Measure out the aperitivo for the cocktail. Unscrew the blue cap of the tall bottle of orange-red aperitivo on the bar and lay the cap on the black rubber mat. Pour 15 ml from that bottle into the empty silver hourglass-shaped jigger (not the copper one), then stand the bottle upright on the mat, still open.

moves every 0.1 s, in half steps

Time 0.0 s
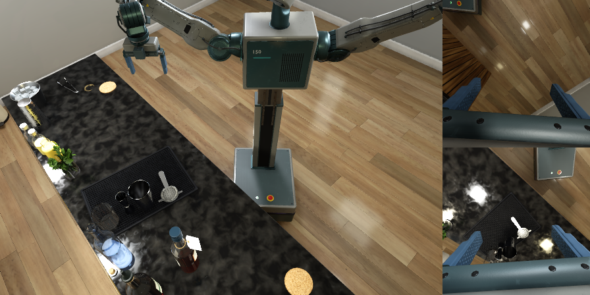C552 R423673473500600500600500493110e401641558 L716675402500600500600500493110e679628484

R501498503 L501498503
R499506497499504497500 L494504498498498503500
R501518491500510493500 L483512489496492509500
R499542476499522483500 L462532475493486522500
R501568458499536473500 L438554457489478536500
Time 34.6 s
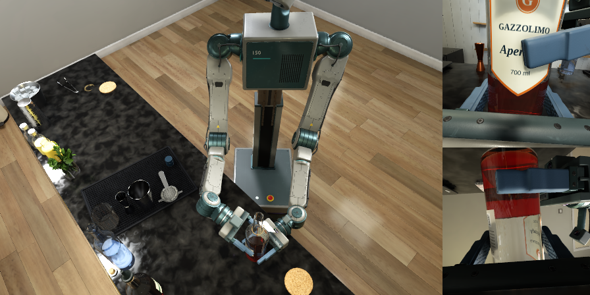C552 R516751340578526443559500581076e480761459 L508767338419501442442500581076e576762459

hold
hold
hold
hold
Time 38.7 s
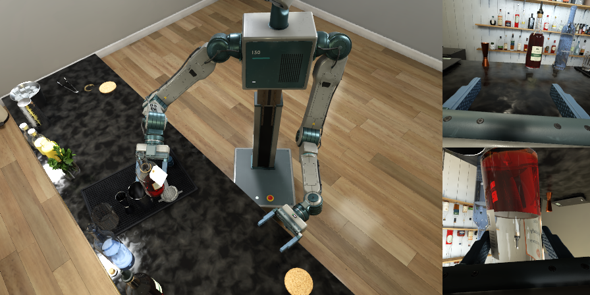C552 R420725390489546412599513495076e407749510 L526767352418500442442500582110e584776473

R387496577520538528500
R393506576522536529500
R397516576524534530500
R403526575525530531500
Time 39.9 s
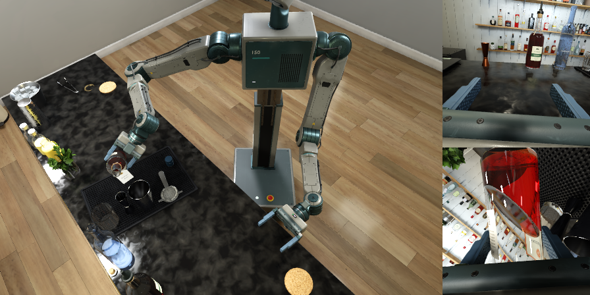C552 R377744422431554452570567475076e390721535 L526767352419500442442500581110e585776473

R426560580532516535500
R426560583532514535500
R429558583532512535500
R434556579530512534500
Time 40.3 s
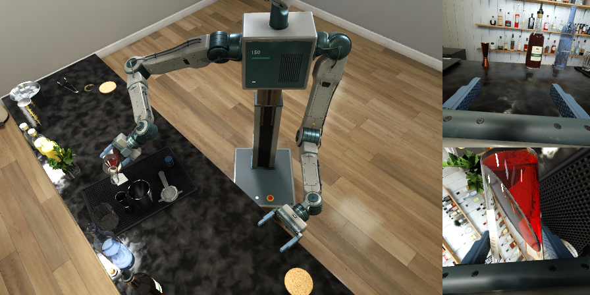C552 R364755433419547466555582483076e389718540 L526767352419500442442500581110e585776473

R445546569525510528500
R460534557519508522500
R476518540513504516500
R489506524
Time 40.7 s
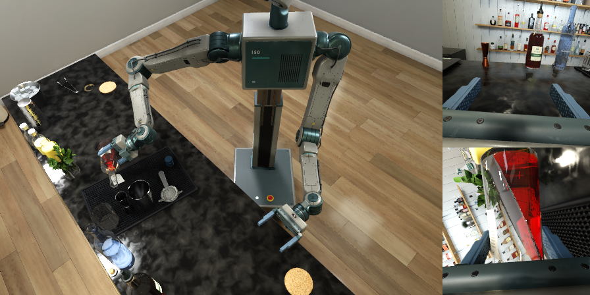C552 R357762441413540473544589490076e390720543 L526767352419500442442500581110e585776473

hold
R503492507501500503500
hold
hold
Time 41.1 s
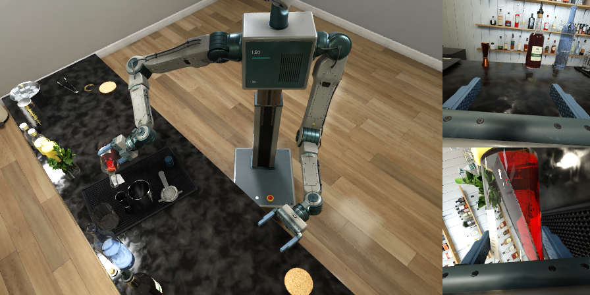C552 R357762442412540474543590490076e390720544 L526767352419500442442500581110e585776473

hold
hold
hold
R507490504 L506496502
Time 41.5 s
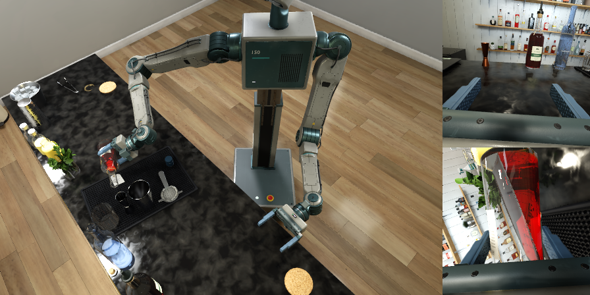C552 R357762442412540474543590490076e390720544 L526767352419500442442500581110e585776473

R507488504501500503500
hold
R505490503
hold
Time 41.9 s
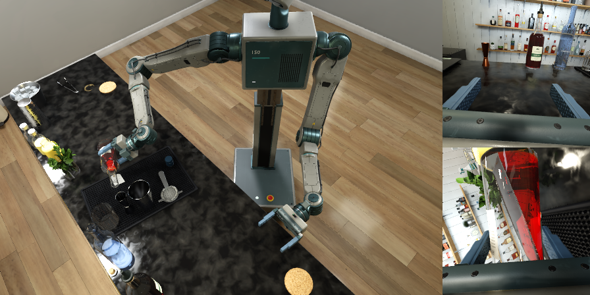C552 R357762442412539474543590491076e390720544 L527767352419500442442500581110e585776473

hold
hold
R505490503
R505488503501500503500
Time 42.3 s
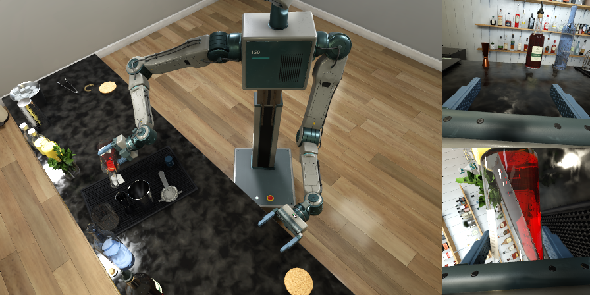C552 R357762442412539474543590491076e390721544 L526767352419500442442500581110e585776473

R505486503505500503500
R506484502507500504500
R506482502510500507500
R507482500512500508500
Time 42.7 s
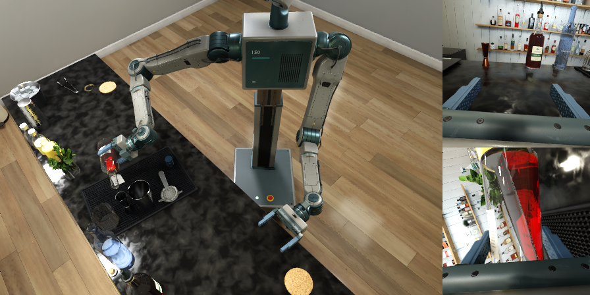C552 R357761441411539475541591494076e391723543 L527767352419500442442500581110e585776473

R506478499513500509500
R507476497516500508500
R506474499516500508500
R507474497516500508500
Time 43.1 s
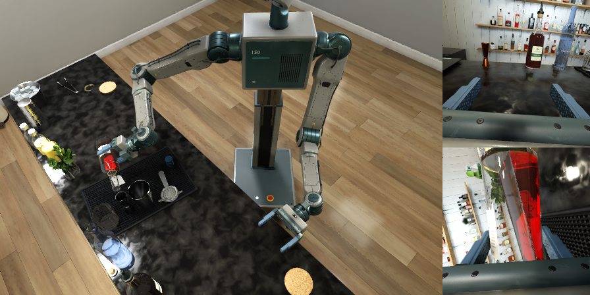C552 R358758440410537479538593502076e393729542 L526767352419500442442500581110e585776473

R507474500513500509500
R507476500513500509500
R506476502510500507500
R505478503508500505500
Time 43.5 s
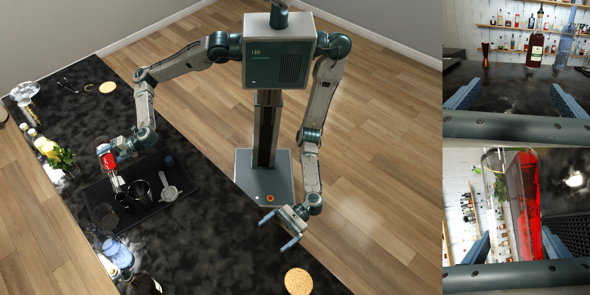C552 R358756440408535481534594509076e395733540 L527767352419500442442500581110e585776473

R503480502507500504500
hold
R505486503
R505488503501500503500
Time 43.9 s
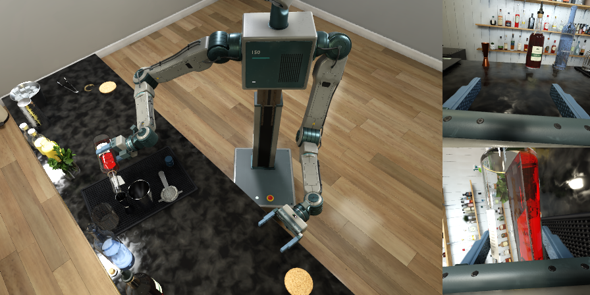C552 R358755440408535482533594511076e395733539 L526767352419500442442500581110e585776473

hold
hold
hold
hold
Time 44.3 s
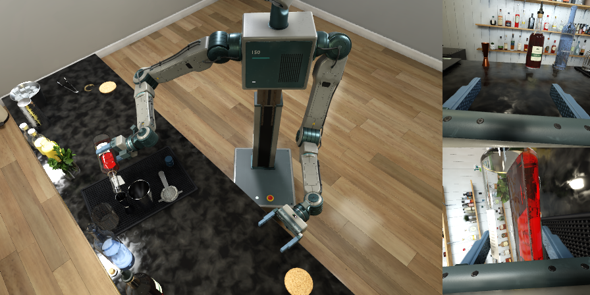C552 R358754440408534482533594511076e395734539 L527767352419500442442500581110e585776473

hold
R504490505502500501500
R504488505
R504486505503500502500
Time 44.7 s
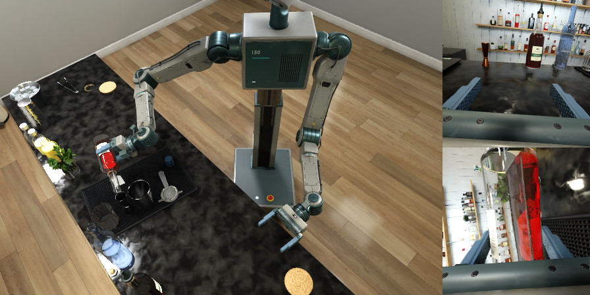C552 R358754440408534482533594512076e395733539 L526767352419500442442500581110e585776473

R505486503
hold
R505488503501500503500
hold
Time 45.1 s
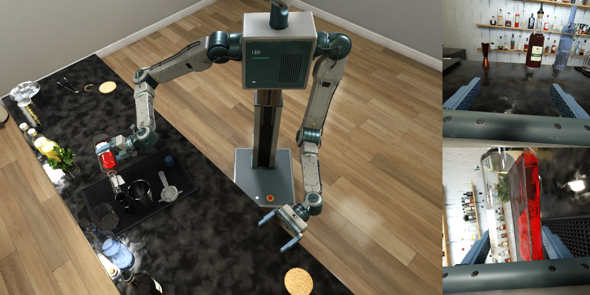C552 R358754440408534483532594513076e395733539 L527767352419500442442500581110e585776473

hold
hold
hold
hold
